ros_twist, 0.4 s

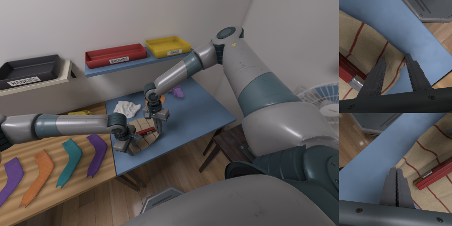R 476 -113 76, -17 0 -99, 69 71 -12, 2. L 454 62 14, 0 0 -100, -82 57 0, 42. Base. Head -23 49. Camera 128 -30 650, 60 -25 -76, -38 -92 0

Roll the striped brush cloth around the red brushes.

right_twist: {linear: {x: 0.000, y: 0.000, z: 0.000}, angular: {x: 0.00, y: 0.00, z: 0.00}}
right_gripper: {position: 0.000}
left_twist: {linear: {x: 0.005, y: -0.004, z: 0.000}, angular: {x: 0.00, y: 0.00, z: 0.00}}
left_gripper: {position: 0.038}
cmd_vel: {linear: {x: 0.000, y: 0.000}, angular: {z: 0.000}}
head: {pan: 0.00, tilt: 0.00}
